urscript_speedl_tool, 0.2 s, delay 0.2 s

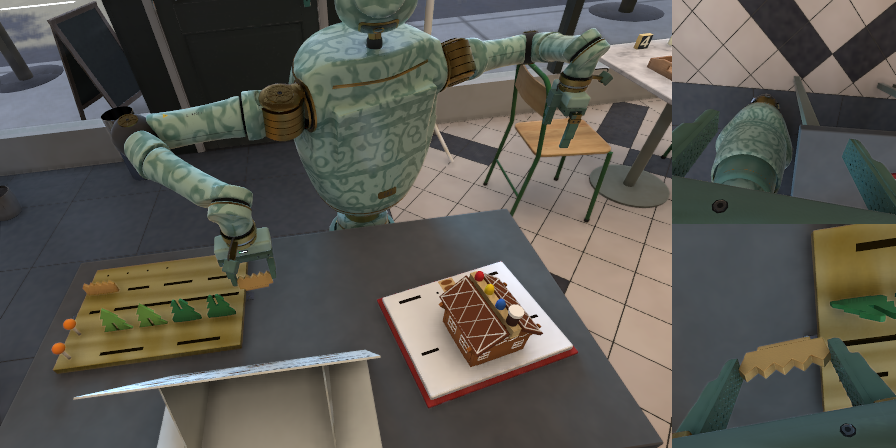R -230 661 543, -1 100 0, -98 -1 -21, 76. L 550 563 913, 0 100 0, -4 0 -100, 110. Base. Camera 763, -5 69 73, 100 7 0

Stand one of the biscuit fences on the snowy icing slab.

speedl(in_tool([0.065, -0.223, 0.013, 0.02, -0.04, -0.07]), a=5) # right
rq_move(84) # right
speedl(in_tool([0.000, 0.000, 0.000, 0.00, 0.00, 0.00]), a=5) # left
rq_move(0) # left
set_base([0.000, 0.000, 0.00])
